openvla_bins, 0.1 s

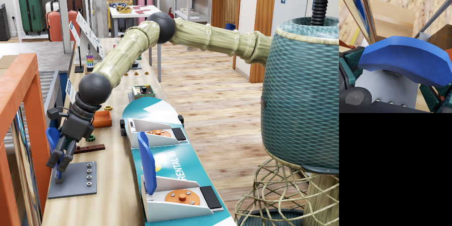R -318 125 1020, -52 82 24, -19 -39 90, 112. Base. Camera 600, 0 -92 -39

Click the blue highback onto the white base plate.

128 128 128 128 128 128 163 128 128 128
